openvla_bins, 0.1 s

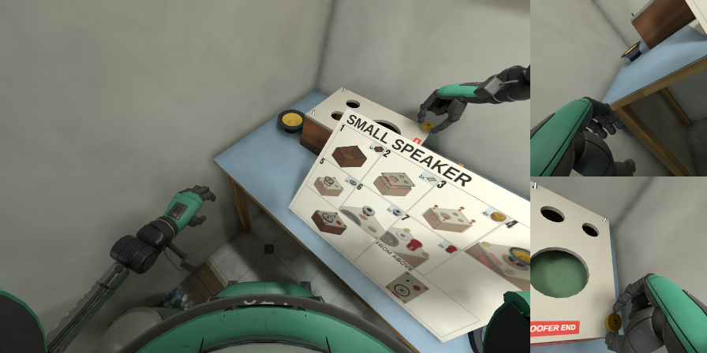R 450 -147 543, 2 56 82, -28 -79 55, 18, tips 12 23 124, 19 67 125, 6 44 69, -10 41 61, -21 40 56. L -172 95 582, 15 19 97, -34 93 -13, 46, tips 15 -17 124, 21 -77 125, 4 -77 125, -13 -77 121, -27 -79 109. Base. Head 0 50. Camera 528, -1 -56 -83

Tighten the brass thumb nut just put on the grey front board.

128 128 128 128 128 128 25 125 130 128 130 126 128 128 128 129 128 128 128 128 128 128 128 128 128 128 128 128 122 128 128 128 128 128 128 128 128 128 128 128 128 128 128 128 128 128 128 128 128
